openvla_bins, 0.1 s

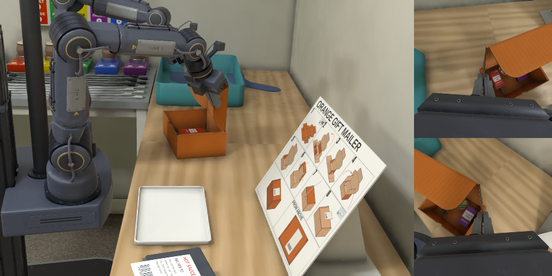R 25 -102 1603, 31 63 71, 78 27 -57, 2. L -44 -198 1838, 50 84 19, -24 34 -91, 2. Base. Camera 677, 3 -93 -37

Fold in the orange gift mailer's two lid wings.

126 127 130 127 142 134 0 127 129 125 130 114 122 0 128 128 128
